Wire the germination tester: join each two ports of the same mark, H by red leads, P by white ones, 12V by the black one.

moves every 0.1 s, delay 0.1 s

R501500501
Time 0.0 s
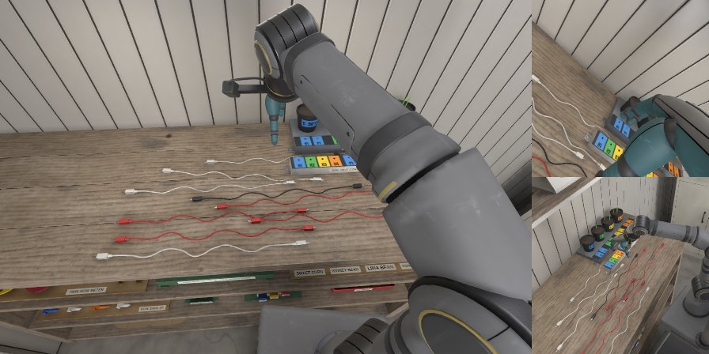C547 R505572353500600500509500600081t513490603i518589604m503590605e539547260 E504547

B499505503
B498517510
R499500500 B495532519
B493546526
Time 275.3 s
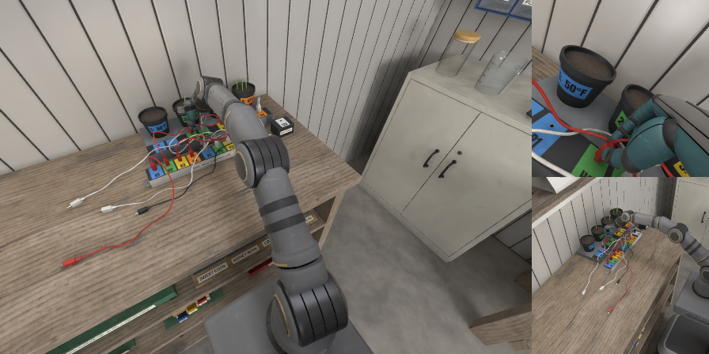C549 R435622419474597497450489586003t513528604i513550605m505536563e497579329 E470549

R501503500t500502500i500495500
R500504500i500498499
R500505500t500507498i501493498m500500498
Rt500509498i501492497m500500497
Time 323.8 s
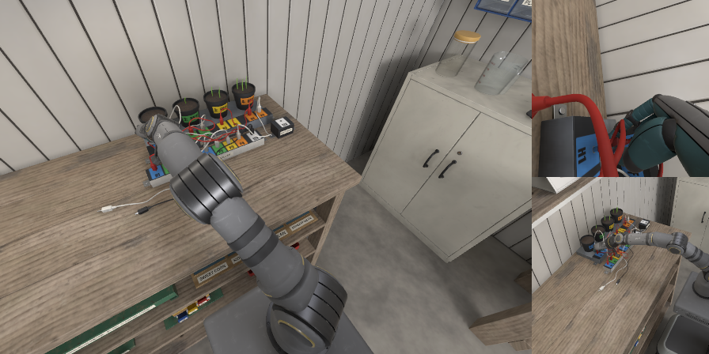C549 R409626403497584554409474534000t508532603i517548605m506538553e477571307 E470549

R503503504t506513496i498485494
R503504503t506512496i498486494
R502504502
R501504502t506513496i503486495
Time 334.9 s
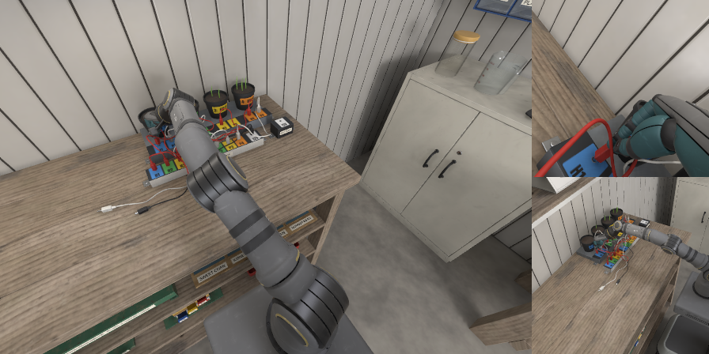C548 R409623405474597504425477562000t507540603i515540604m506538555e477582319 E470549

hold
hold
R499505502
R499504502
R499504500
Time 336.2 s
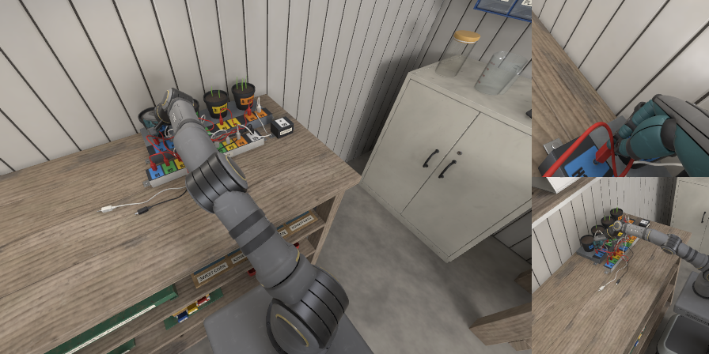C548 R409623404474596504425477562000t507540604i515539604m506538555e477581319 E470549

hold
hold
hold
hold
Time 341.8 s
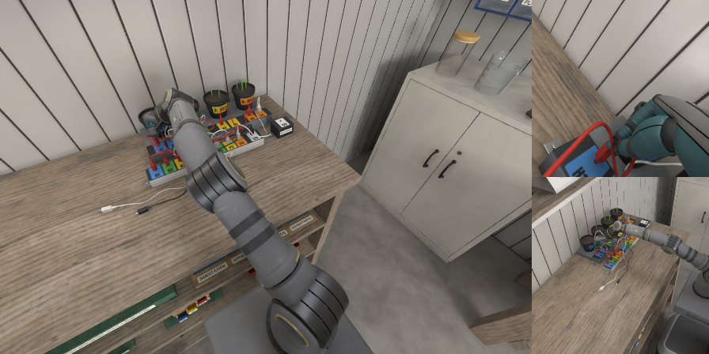C548 R409623404474597504425477562000t506539604i515538604m506538555e477581319 E470549

hold
hold
hold
hold
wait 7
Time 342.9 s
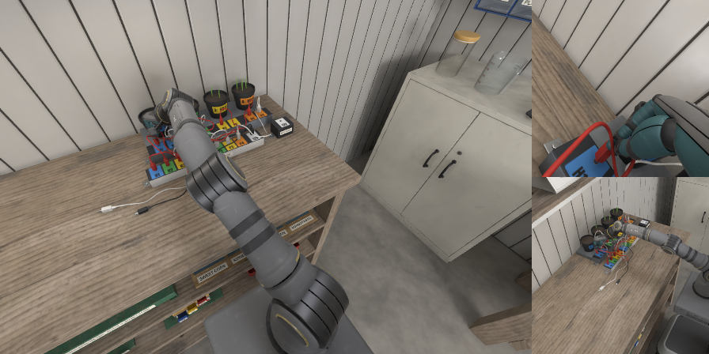C548 R409623404474597504425477562000t506539604i515538604m506538555e477581319 E470549

hold
hold
hold
hold
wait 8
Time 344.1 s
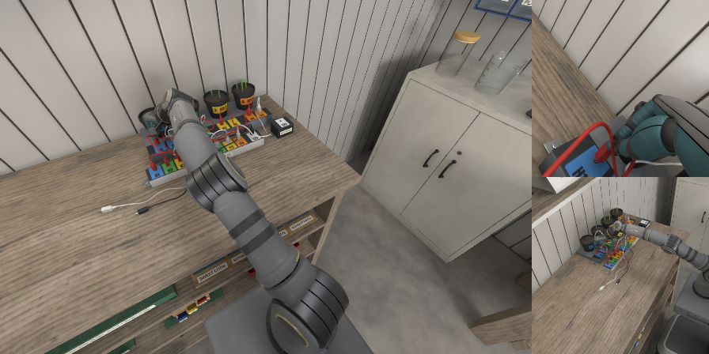C548 R409623404474597504425477562000t506539604i515538604m506538555e477581319 E470549

hold
hold
hold
hold
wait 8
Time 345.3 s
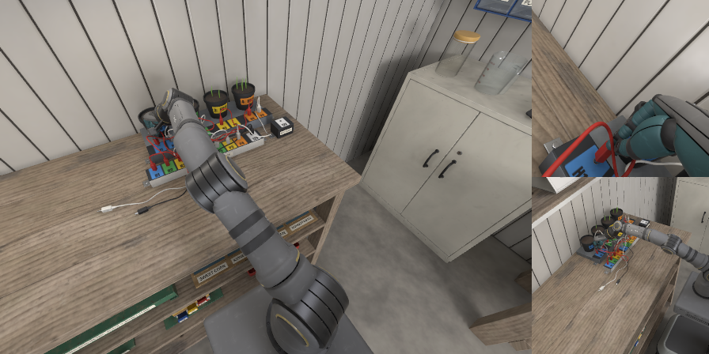C548 R409623404474597504425477562000t506539604i515538604m506538555e477581319 E470549

hold
hold
hold
hold
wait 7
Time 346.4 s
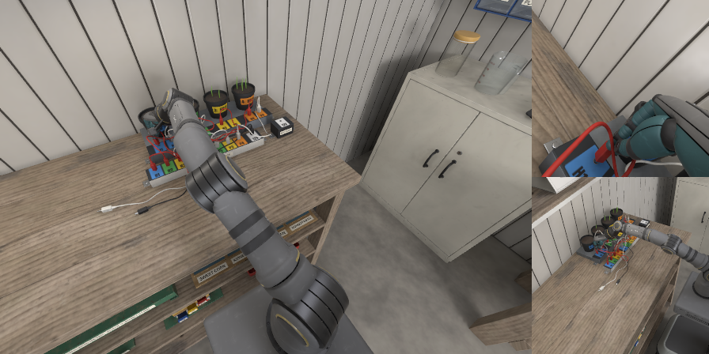C548 R409623404474597504425477562000t506539604i515537604m506538555e477581319 E470549

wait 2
R500506501
R501504502
R501502502
R501501502
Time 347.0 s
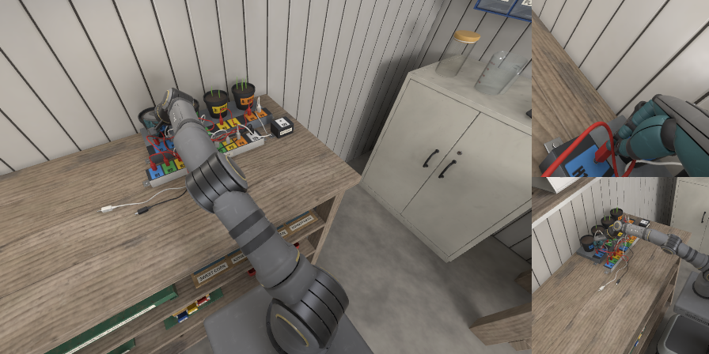C548 R409623404474597504425478562000t506539604i515537603m506538555e477581318 E470549

R500501503
R499501503
R498501504
R498501504
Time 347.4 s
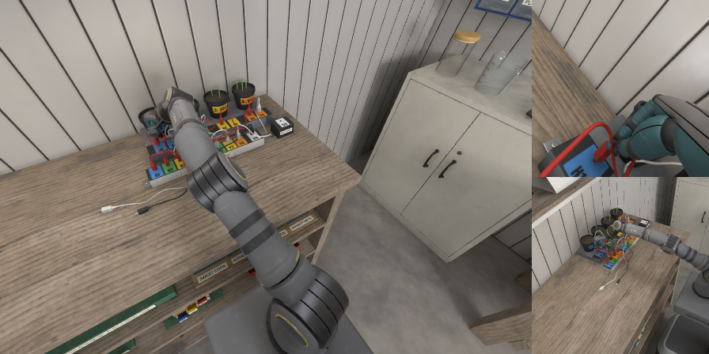C549 R409623404475597503425478562000t506539604i515536603m506538555e478582319 E470549

hold
hold
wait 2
R501501499
R502502498
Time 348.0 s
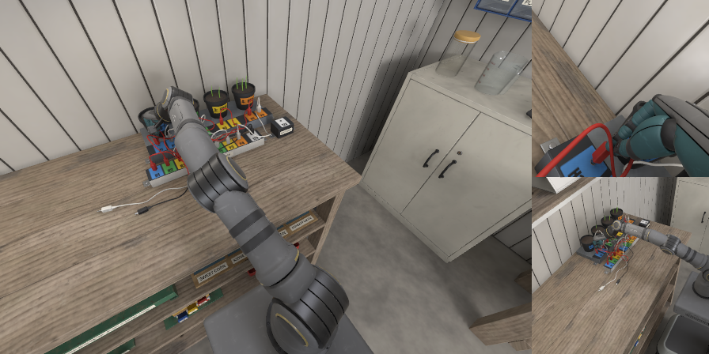C549 R409623405475597503425478562000t506539604i515536603m506538555e478583320 E470549

R502503497
R501504498
R501505500
R501505501
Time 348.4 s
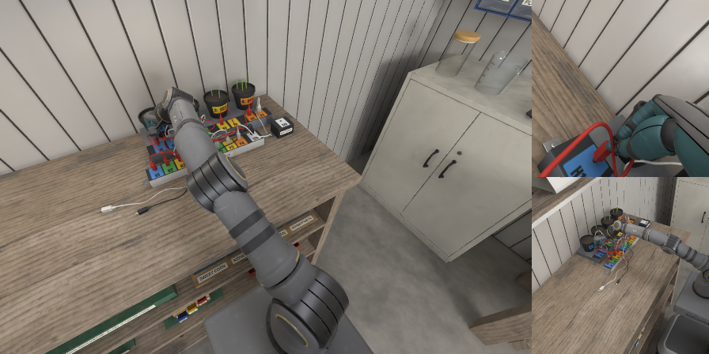C549 R409623404475597504425478562000t506539604i515536603m506538555e478581319 E470549

R502506501
hold
hold
hold
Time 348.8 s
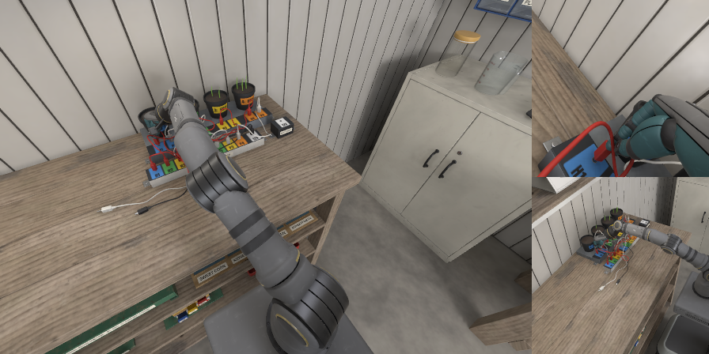C548 R410623404474597504425478562000t506539604i515537603m506538555e478581318 E470549

hold
hold
hold
hold
hold
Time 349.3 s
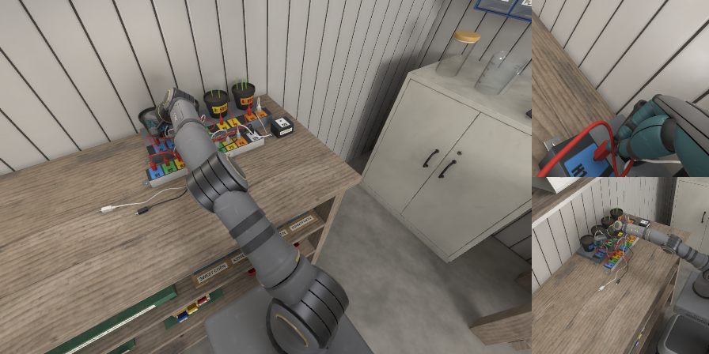C548 R410623404474597504425478562000t506539604i515536603m506538555e478581318 E470549

hold
hold
hold
hold
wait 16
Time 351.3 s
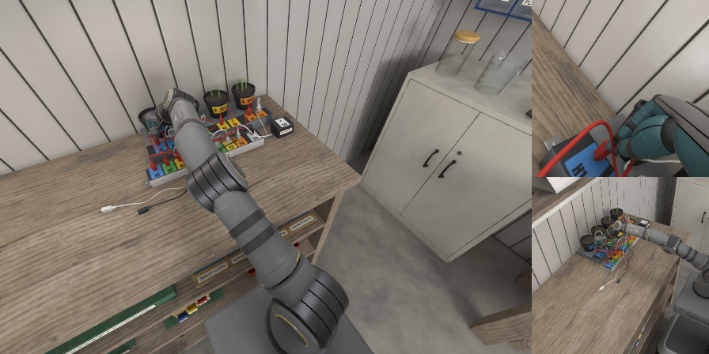C548 R410623404474597504425478562000t506539604i515536603m506538555e478581318 E470549

hold
hold
hold
hold
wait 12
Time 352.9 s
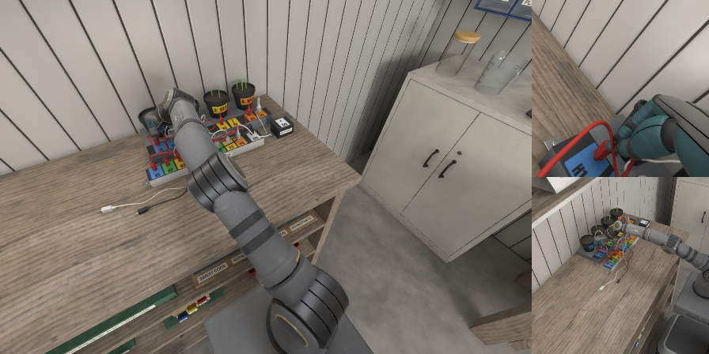C548 R410623404474597504425478562000t506539604i515536603m506538555e478581318 E470549

hold
hold
hold
hold
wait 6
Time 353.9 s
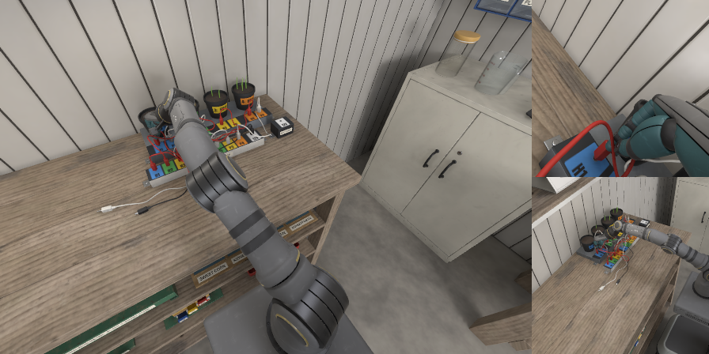C548 R410623404474597504425478562000t506539604i515536603m506538555e478581318 E470549

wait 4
R500501501
R500499501
R499498501
R497497500
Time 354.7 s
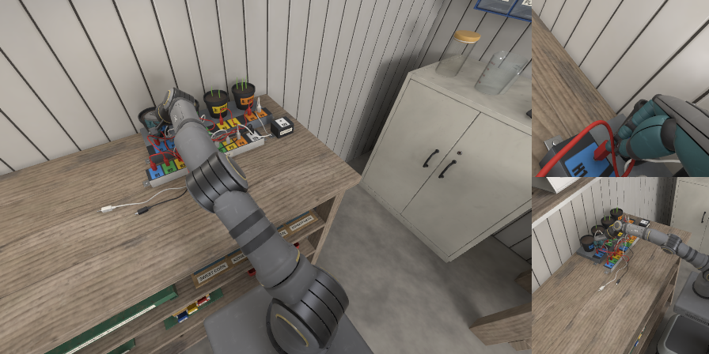C549 R410623404475597503425478562000t506539604i515535603m506538555e478581318 E470549

hold
hold
hold
hold
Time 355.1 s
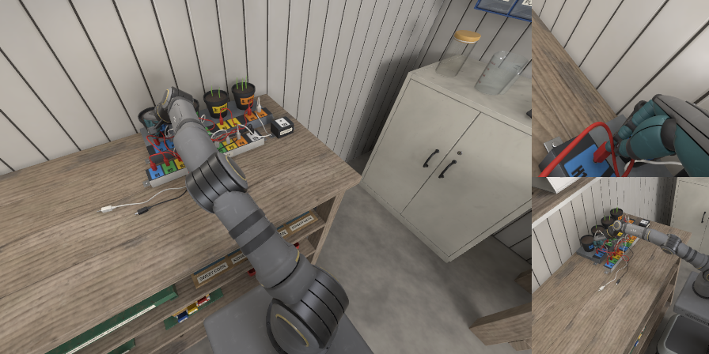C549 R409623404475597503425479562000t506539604i515535602m506538555e478581318 E470549

Rt507505499i500500501
Rt507497501i499508502m500500502
Rt507488501i498517503m500498504
Rt506485501i497520503m500499504
Ri497520502m499500505
